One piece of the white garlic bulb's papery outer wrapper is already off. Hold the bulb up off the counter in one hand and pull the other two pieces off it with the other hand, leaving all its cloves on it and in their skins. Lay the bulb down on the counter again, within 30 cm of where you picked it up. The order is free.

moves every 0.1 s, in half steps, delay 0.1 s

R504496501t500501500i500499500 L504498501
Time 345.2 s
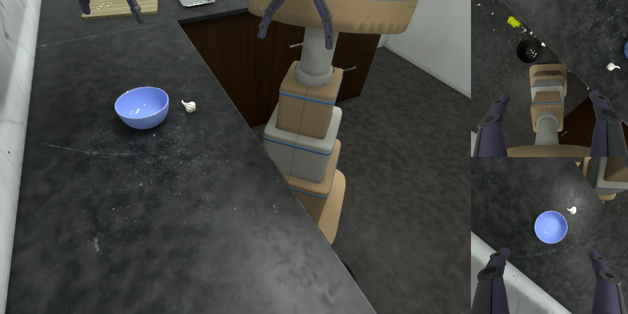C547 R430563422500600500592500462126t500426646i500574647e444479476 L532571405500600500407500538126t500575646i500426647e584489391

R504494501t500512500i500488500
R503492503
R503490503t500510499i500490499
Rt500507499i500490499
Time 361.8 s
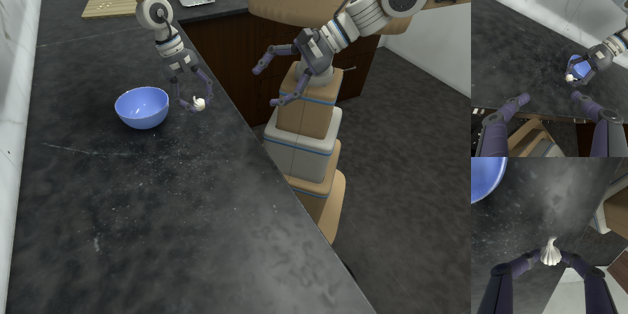C547 R476616405535593485584477549025t500479645i500521646e431527461 L517592389421561497462454580066t500543646i500460647e618529364

R528482443512550470500 L478540465482526551500t500496499i500505499e528600518
R528482443512550470500 L478542467482524551500t500486498i500514497e483566518
R525484445512548470500 L479536471482524551500t500501500i500491501e446560523
R525484445512546470500 L478530475482526551500e443580536
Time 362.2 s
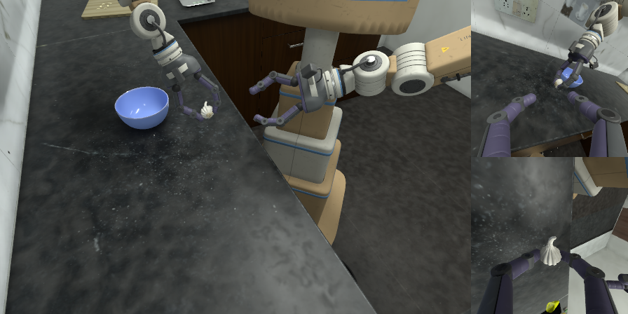C547 R482612393548585479588455514025t500479645i500520646e433531457 L512601382405531507492456589048t500536645i500471645e623547366

R526484451511542474500 L480526482484524543500
R522486458510536478500 L481524487489518534500
R518488470507528483500 L481518493493508519500
R514490479506520487500 L480510499
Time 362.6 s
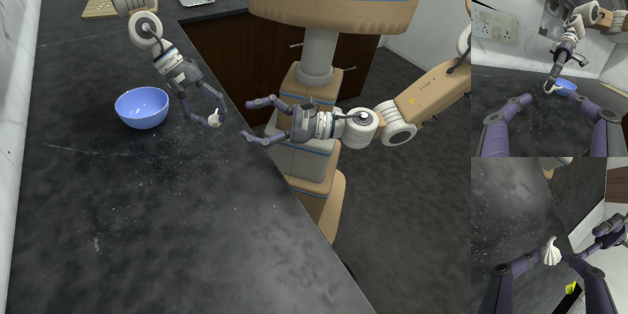C547 R487609381556578470577438483025t500479645i500520646e435535454 L506607378402503522520467592060t500539646i500462646e613564375

R509492488502512492500 L479502503499500502500
L484500504
L493498502
hold
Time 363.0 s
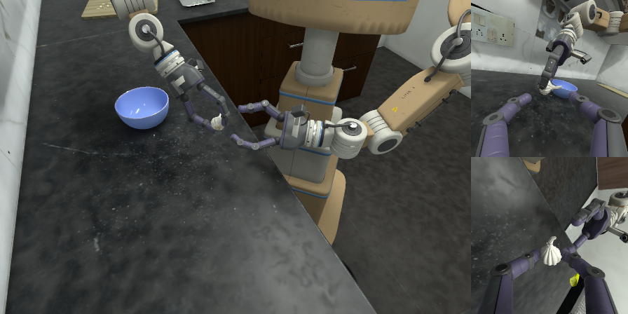C547 R488608378557575467571434474025t500479645i500520646e436537453 L502609378403500523522469593061t500539646i500462646e608569380

hold
hold
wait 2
L505494503
L505492503
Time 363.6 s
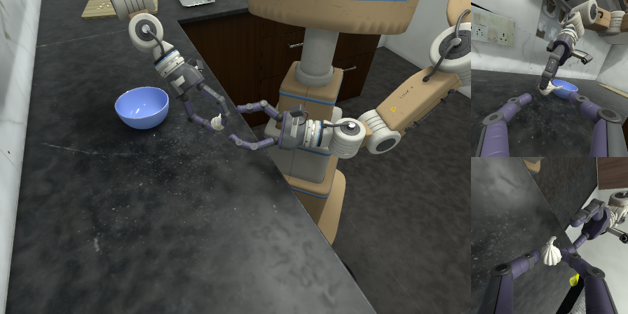C547 R488609378557575467571434475025t500479645i500520646e435537453 L502609378403500523521469593061t500539646i500462646e607569380

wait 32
Rt500507498
hold
hold
hold
hold
hold
hold
hold
hold
hold
hold
L490496506493498504500t500498500i500503500
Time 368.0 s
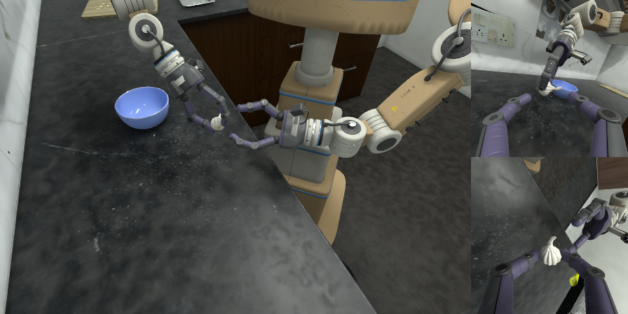C547 R488609378557575467571434475025t500479645i500520646e435537453 L502608378403500523521469593061t500539646i500462646e608568379

L477498510484496506500t500494500i500509499
R501498502 L470498513484494506500t500497500i500505500
L470496511486496505500t500500501i500498500
L475496508t500502500
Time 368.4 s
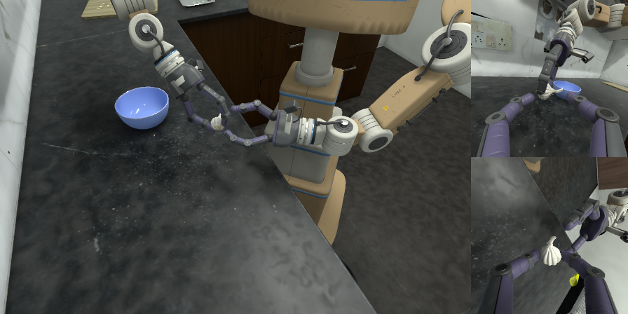C547 R488609378557575467571434475025t500479645i500520646e435537453 L497608379402499521520477595051t500535646i500468646e604570382

L481496507496498501500
L486496505
L491496504
hold
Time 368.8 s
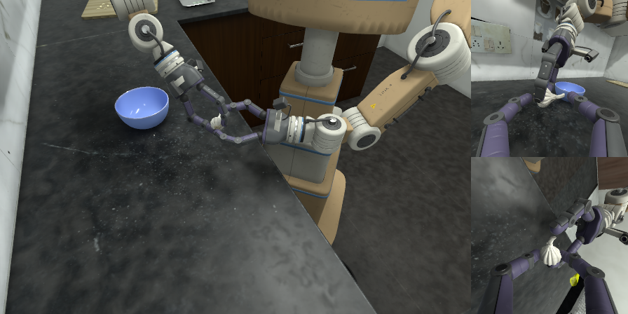C547 R488609378557575467571434475025t500479645i500520646e435537453 L492608380402499519519482596057t500537646i500464646e599571385

L501498502
hold
hold
hold
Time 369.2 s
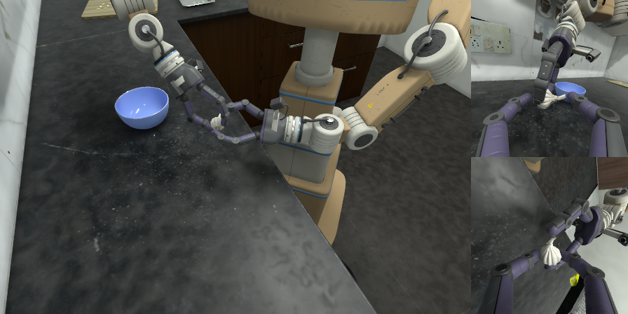C547 R488609378557575467571434475025t500479645i500520646e435537453 L491608381402499519519482596057t500537646i500463646e599572386

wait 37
Lt500499500i500501500
Lt500495500i500505500
hold
Lt500495500i500505500
Lt500499500i500502500
Lt500499500
Lt500498500i500502500
hold
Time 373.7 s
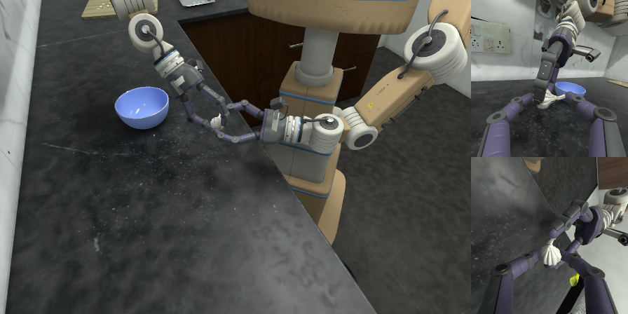C547 R488609378557575467571434475025t500479645i500520646e435537453 L491608381402499519519481596048t500533646i500468646e599572386

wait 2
Rt500507498 Lt500497499i500503499
Rt500505499i500491498 Lt500495499i500506499
Ri500492498
Rt500504499i500493498 Lt500495499i500506499
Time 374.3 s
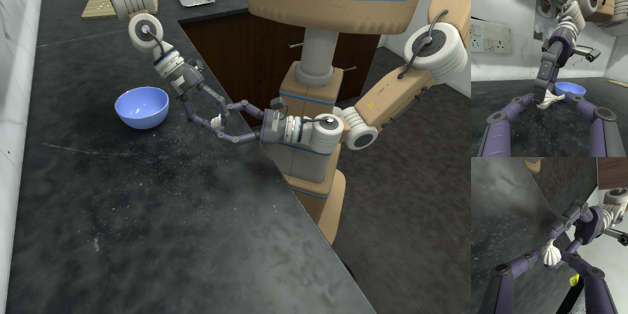C547 R488609378557575467571434475025t500479646i500520646e435537453 L491608381402499519519481596047t500532646i500469646e599572386

Rt500504499i500495498
Rt500501500i500498500
Rt500499500i500501500
Rt500497500i500503500
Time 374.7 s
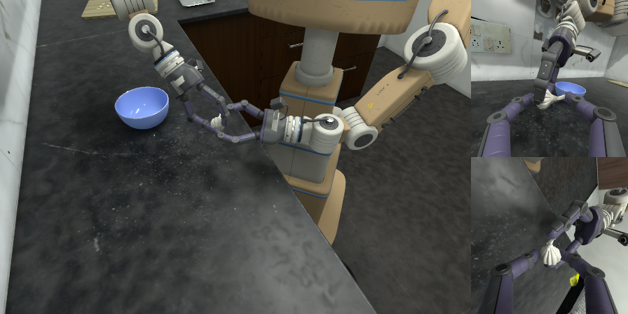C547 R488609378557575467571434475027t500478646i500521646e435537453 L491608381402499519519481596046t500532646i500469646e599572386

Rt500495500i500504500
Rt500490500i500510500
Rt500492500i500508500
hold
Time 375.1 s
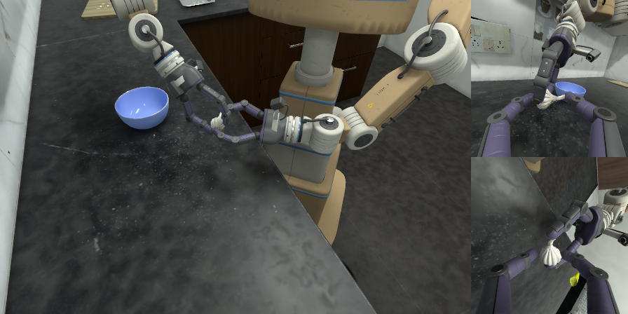C547 R488609378557575467571434475042t500470646i500528646e435537453 L491608380402499519519482596046t500532646i500469646e599572386

Rt500499500
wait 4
R497486505
R487476509
R484474512
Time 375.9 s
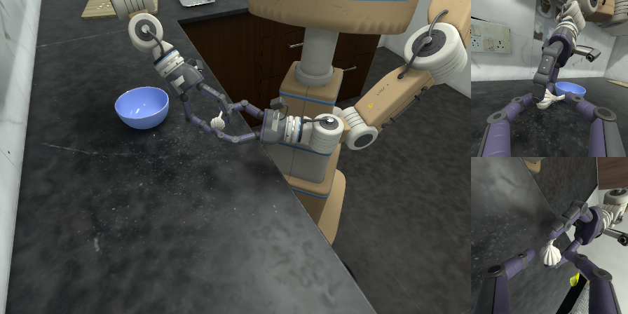C547 R488608379557575467571434475048t500467646i500532646e435537454 L491608380402499519519481596046t500532646i500469646e599572386

R489478511
R494486507
hold
hold
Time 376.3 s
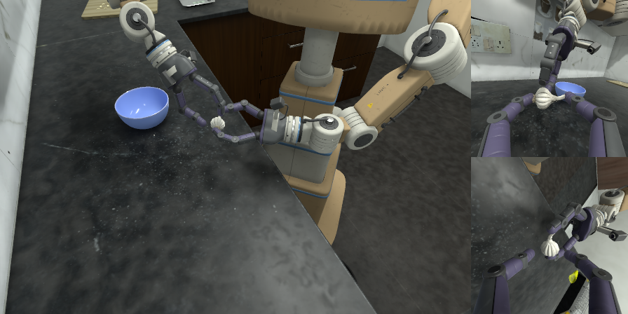C547 R485604380557575467571434475048t500467646i500532646e433535457 L491608381402499519519482596046t500532646i500469646e599572386

hold
Lt500494499i500508499
Lt500490498i500514497
Lt500486497i500520495
hold
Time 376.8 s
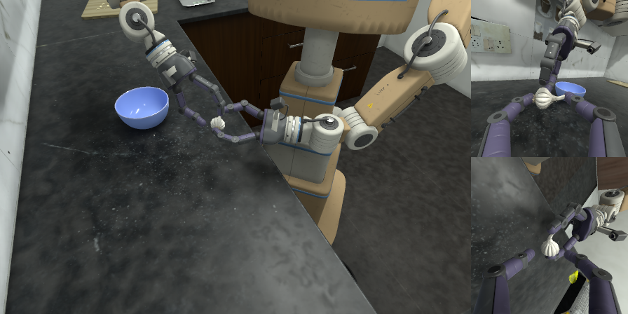C547 R485604380557575467571434475048t500467646i500532646e433535456 L491608381402499519519481596045t500531646i500469646e599572386

Lt500486497i500521495
hold
hold
Rt500498501i500502501
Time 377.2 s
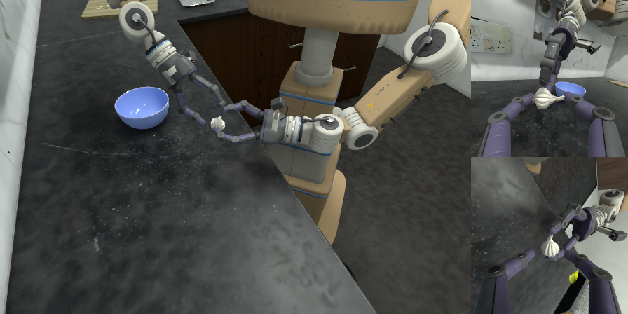C547 R485604380557575467571434475048t500467646i500532646e433535456 L491608380402499519519482596044t500530646i500470646e599572386

Rt500489503i500511503
Rt500475503i500526503
Rt500468500i500534500
Rt500471497i500531497
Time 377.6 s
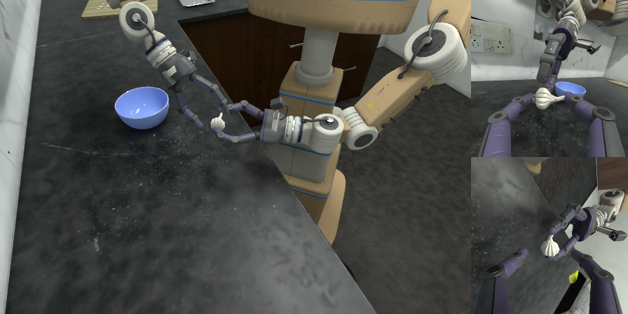C547 R485604380557575467571434475084t500449650i500549650e433535456 L491608381402499519519482596044t500530646i500470647e599572386

Rt500484497
Rt500492498i500508498 Lt500487497i500518495
hold
Lt500497499i500503499
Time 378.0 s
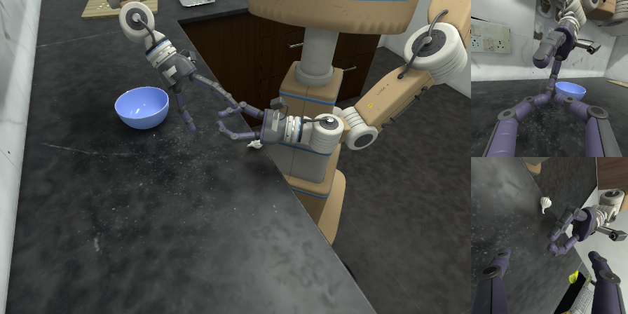C547 R485604380557575467571434475126t500426646i500573647e433535456 L491608381402499519519482596008t500515643i500491641e599572386

R506498500503496505500t500511500i500490500 Lt500513504i500482506
R511502497511488511500t500512500i500488500 Li500481506
R511502497511490511500t500511499i500490499
Rt500507499i500490499
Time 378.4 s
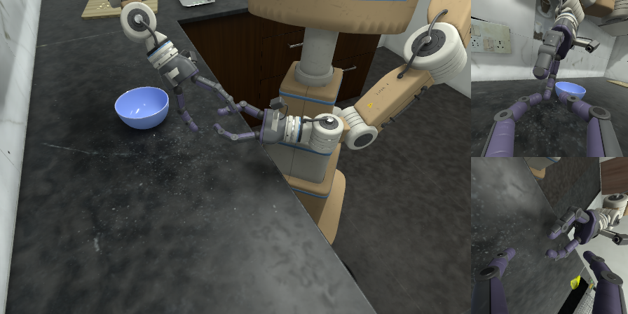C547 R486605380555579473575439475110t500436647i500563647e435533453 L491608381402499519519482596031t500525646i500477646e599572386

Rt500506500i500489500 Lt500501500
Rt500506500i500488500
Rt500506500i500488499
Rt500507500i500488495
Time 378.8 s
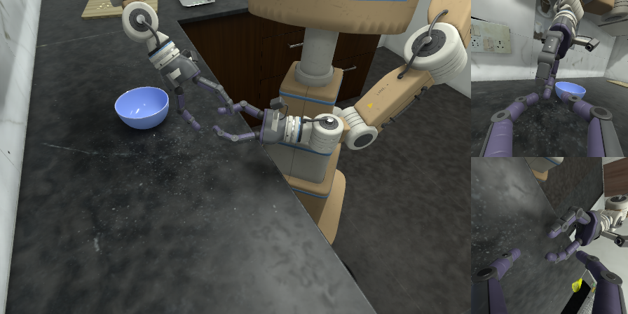C547 R486605380554580474576440475089t500444646i500550647e436532451 L491608381402499519519482596036t500527646i500474647e599572386

Rt500507500i500488489
Rt500508500i500487486
Rt500508496i500489489 L504496501
Rt500508493i500495494
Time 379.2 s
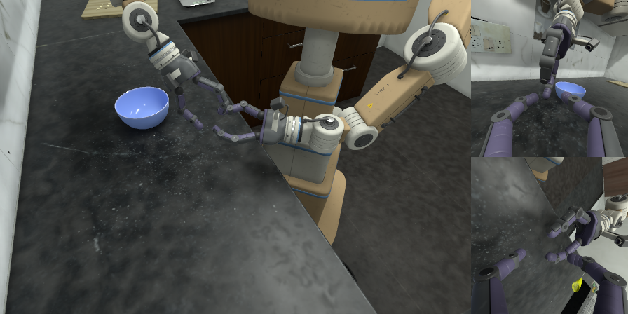C547 R486605380554580474576440475062t500454646i500533634e437532451 L491608380402499519519482596036t500527646i500474647e599572386

Rt500508490i500498498
Rt500512488i500497500
Rt500510491
Rt500508496i500499500
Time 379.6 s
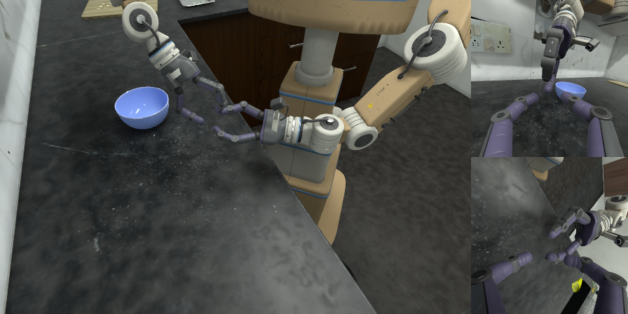C547 R486605380554580474576440475044t500468633i500528631e437532451 L491609380402499519519482596036t500527646i500474647e599572386

Rt500496504i500496498
Rt500494503i500499500
Rt500500497
Rt500504496i500501501
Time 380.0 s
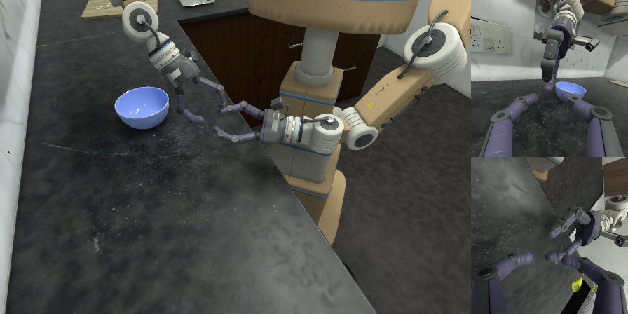C547 R486605380554580474576440475043t500466634i500526630e437532451 L491608380402499519519482596036t500527646i500474647e599572386

Rt500504497
Rt500503499
Rt500503500
hold
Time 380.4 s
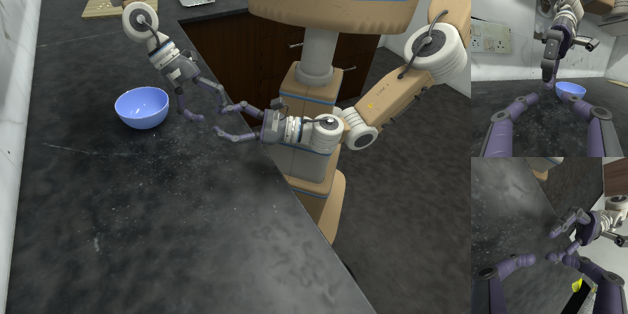C547 R486605380554580474576440475038t500472630i500526631e437532451 L491608380402499519519482596036t500527646i500474647e599572386

L512496501t500503500i500497500
L528496497
L547496494
L566496495500500500500
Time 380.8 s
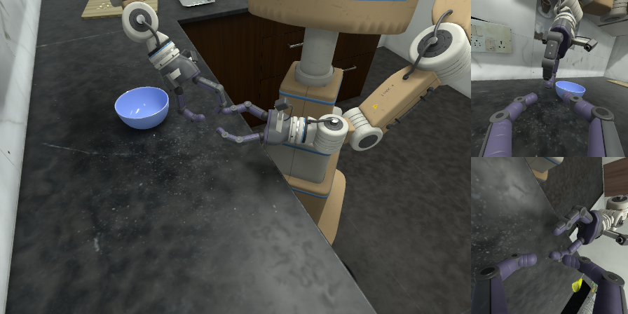C547 R486605380554580474576440475036t500473630i500526631e437532451 L495609380402499519519481596041t500529646i500472647e601571384

L573494497503498490500
L574494501507492473500e539406432
L578494502512488456500e536378429
L589496501514486448500e551372441
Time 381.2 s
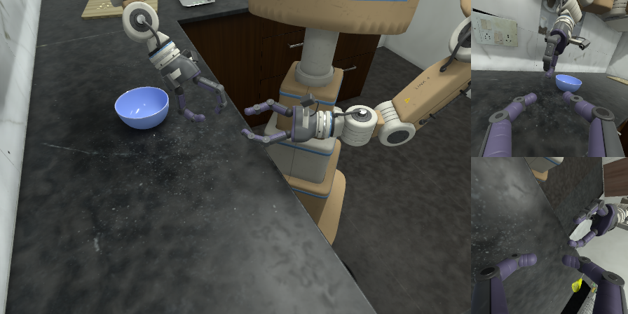C547 R486605380554580474576440475036t500473630i500526631e437532451 L510609379402511515511476596042t500530646i500471647e610560373

L596496505515486446500e563384459
L599496508515486446500e563394473
L595502509515486446500e556406486
L591516510515486444500e547430494
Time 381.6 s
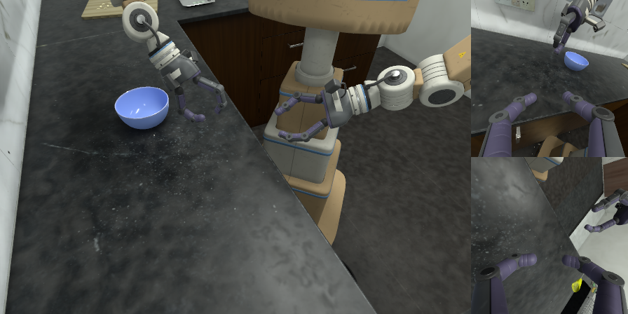C547 R486605380554580474576440475036t500473630i500526631e437532451 L529609379412546506489466593042t500530646i500471647e623536364

L580534511515486446500e535464499
L571556513513486450500e516496500
L565574513512488454500e502524501
L554586515511490458500e491548502
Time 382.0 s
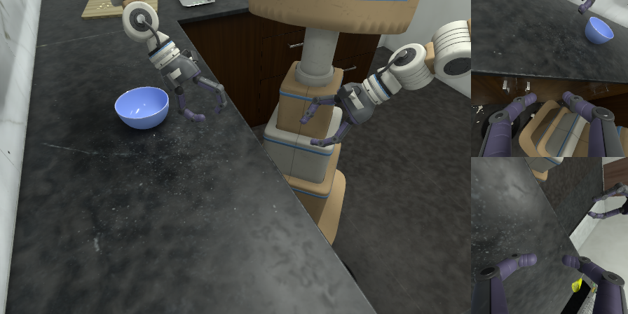C547 R486605380554580474576440475036t500473630i500526631e437532451 L546619382433574504466464587042t500530646i500471647e631527363

L546586514508490461500e484558504
L540578515508490463500e469552506
L536572514509490467500
L532564513508492471500e467540508
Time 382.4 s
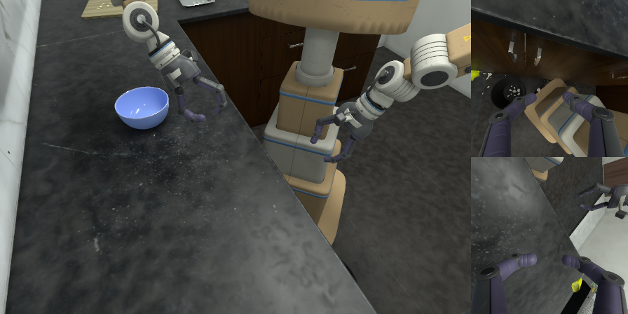C547 R486605380554580474576440475036t500473630i500526631e437532451 L556638384455589507451469581042t500530646i500471647e629538364

L528556512505492474500e471538509
L524546511503494480500e469526508
L519538507505494483500e469520508
L515530504504496486500
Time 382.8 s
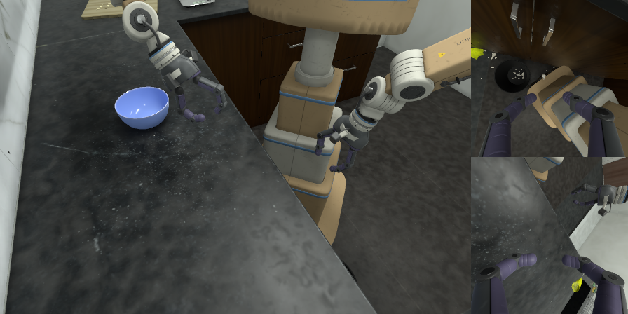C547 R486605380554580474576440475036t500473630i500526631e436532451 L562650386470595509442475577042t500530646i500471647e623546365

L513520506503498490500
hold
L503500503
hold
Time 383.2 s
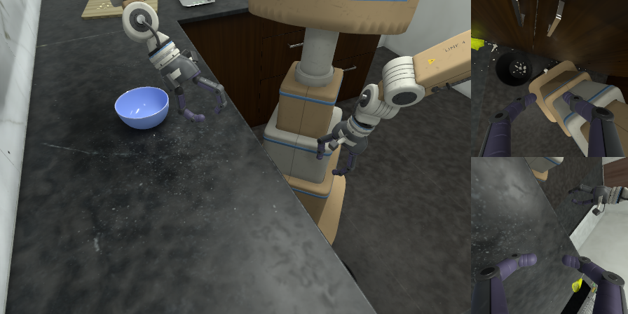C547 R486605380554580474576440475036t500473630i500526631e437532451 L564654387476597510439477576042t500530646i500471647e620548367

hold
hold
hold
L500500500
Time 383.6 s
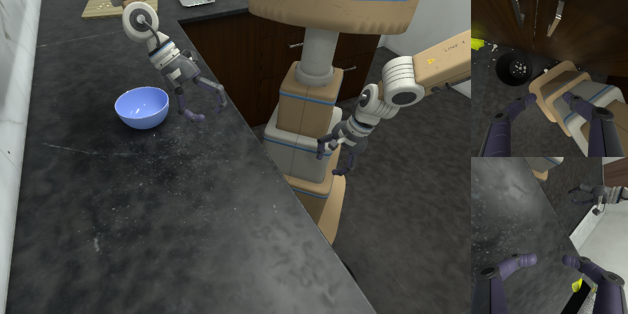C547 R486605380554580474576440475036t500473630i500526631e437532451 L564654387476597510439477576042t500530646i500471647e620548367

hold
hold
hold
hold
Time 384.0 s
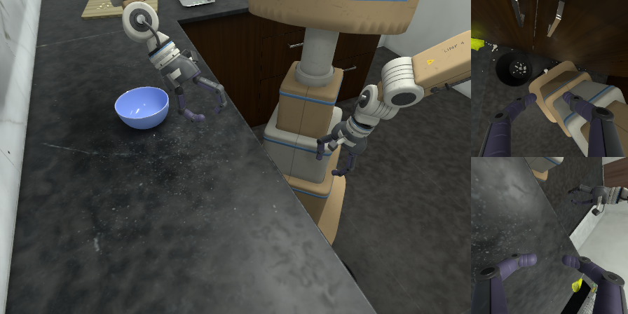C547 R486605380554580474576440475036t500473630i500526631e437532451 L564654387476597510439477576042t500530646i500471647e619549367

hold
hold
hold
hold
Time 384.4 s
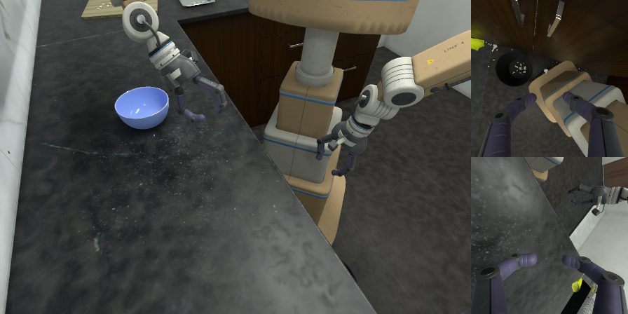C547 R486605380554580474576440475036t500473630i500526631e437532451 L564654387476597510439477576042t500530646i500471647e619549367

hold
hold
L501500502
L501502502
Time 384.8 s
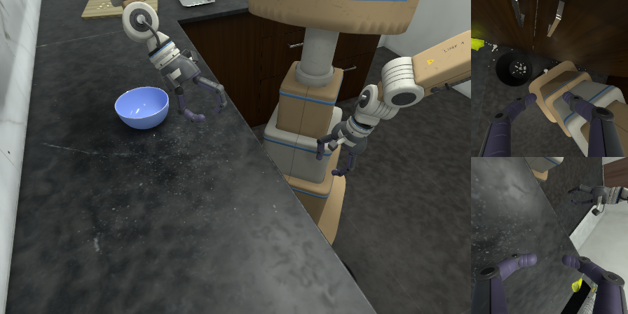C547 R486605380554580474576440475036t500473630i500526631e437532451 L564654387476597510439477576042t500530646i500471647e619549367

Re501506496 L502506501e500512500
L502510501e502518501
Re501508496 L502512501e502520501
R504494501e501508496 L501514502e500520500
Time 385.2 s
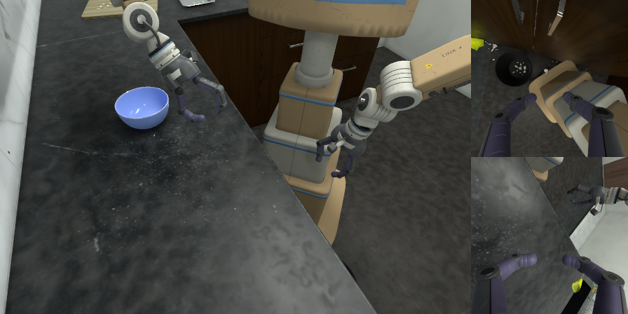C547 R486605380554580474576440475036t500473630i500526631e436533451 L564656387476597510439477576042t500530646i500471647e620551367

Re501512496 L501518502e500526500
R501494502e501512498 L502522501e500528500
Re501514498 L502526501e500532500
Re501514496 L502528501e502534501
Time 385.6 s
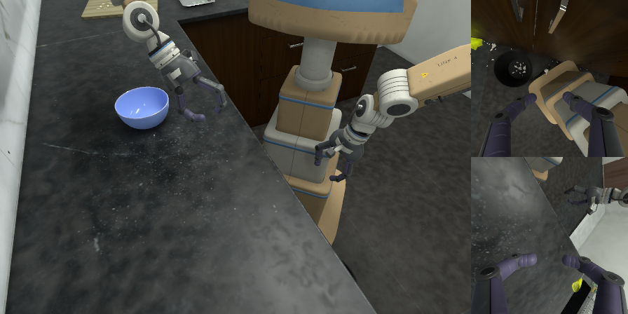C547 R486605380554580474576440475036t500473630i500526631e436535451 L564661387476597510439477576042t500530646i500471647e620556367

Re501516496 L502530501e502536501
Re501518496 L502532501e500538500
Re501520496 L501534502e500542500
Re501518496 L501536502e500542500
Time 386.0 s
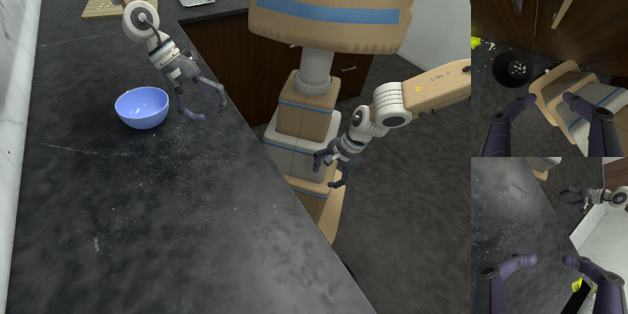C547 R486605380554580474576440475036t500473630i500526631e435539452 L564668387476597510439477576042t500530646i500471647e621564367

Re501518496 L501540502e500546500
Re501520496 L502540501e500546500
Re503522497 L503542503e500548500
Re503520495 L501542502e500548500
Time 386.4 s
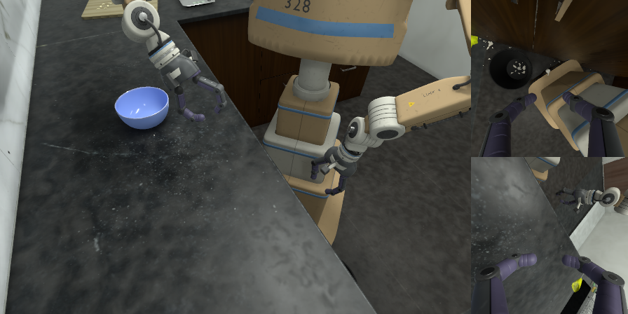C547 R486605380554580474576440475036t500473630i500526631e435543452 L564677387476597510439477576042t500530646i500471647e621573367

Re503520495 L501544502e500550500
Re503520495 L502544501e500550500
Re503522495 L502544501e500550500
R504496501e504520493 L502538501e501544498
